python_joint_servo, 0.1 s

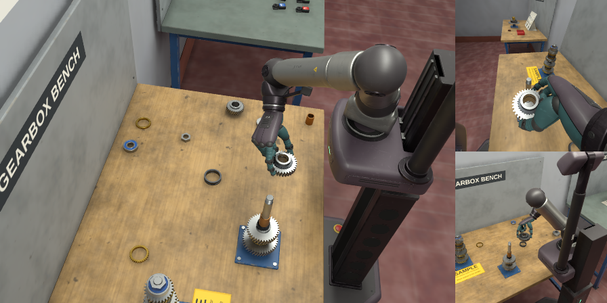R joints -68 43 -78 132 -97 -94 75, 292 175 297, -46 26 -85, 50 86 0, 49, tips 14 4 124, 14 89 125, 6 45 63, -10 43 55, -22 42 51. Torso joints 805. Base. Camera 389 967 1236, 4 -65 -76, -99 -14 6
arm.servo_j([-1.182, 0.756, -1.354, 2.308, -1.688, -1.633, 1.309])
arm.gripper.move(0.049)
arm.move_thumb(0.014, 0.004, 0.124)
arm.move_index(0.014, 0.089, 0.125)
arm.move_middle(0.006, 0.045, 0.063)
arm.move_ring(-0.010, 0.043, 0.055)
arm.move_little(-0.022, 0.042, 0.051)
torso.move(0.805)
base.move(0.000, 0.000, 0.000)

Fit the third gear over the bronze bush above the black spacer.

arm.servo_j([-1.456, 0.711, -1.484, 2.294, -1.565, -1.509, 1.617])
arm.gripper.move(0.034)
arm.move_thumb(0.017, 0.039, 0.119)
arm.move_index(0.018, 0.055, 0.121)
arm.move_ring(-0.010, 0.043, 0.056)
arm.move_little(-0.021, 0.041, 0.051)
